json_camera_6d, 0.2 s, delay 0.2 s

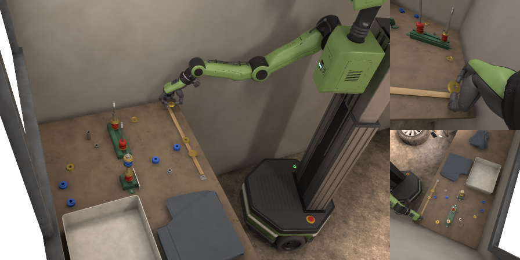R -110 -115 1815, -8 78 62, -100 -4 -9, 16, tips 17 25 106, 17 68 108, 6 44 68, -10 41 60. Base. Camera 2109, 11 -68 -73
{"arm": {"position": [-0.110, -0.115, 1.815], "rotation": [0.046, 0.622, -0.782, -0.996, -0.036, -0.088], "gripper": 0.016, "thumb": [0.017, 0.025, 0.106], "index": [0.017, 0.068, 0.108], "middle": [0.006, 0.044, 0.068], "ring": [-0.010, 0.041, 0.060]}, "base": [0.000, 0.000, 0.000]}

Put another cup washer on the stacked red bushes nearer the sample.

{"arm": {"position": [-0.066, -0.103, 1.742], "rotation": [0.134, 0.569, -0.811, -0.987, 0.005, -0.160], "gripper": 0.012, "thumb": [0.017, 0.027, 0.105], "index": [0.017, 0.064, 0.107], "middle": [0.006, 0.044, 0.067], "ring": [-0.010, 0.041, 0.060]}, "base": [0.000, 0.000, 0.000]}
